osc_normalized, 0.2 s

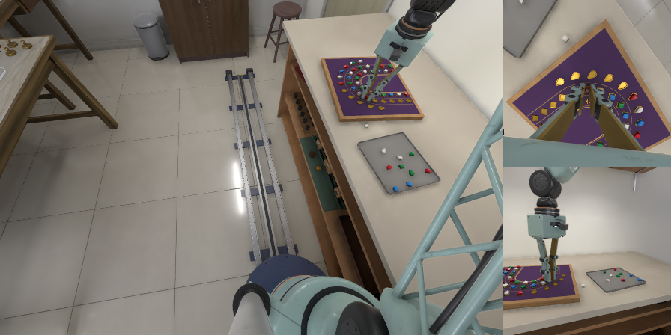R 846 145 48, 0 0 -100, 22 97 0, 11. Base. Camera 36 242 624, 41 23 -88, 50 -87 0

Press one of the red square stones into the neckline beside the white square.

[0.001, 0.000, 0.013, 0.000, 0.000, 0.000, 0.70, 0.000, 0.000, 0.000]
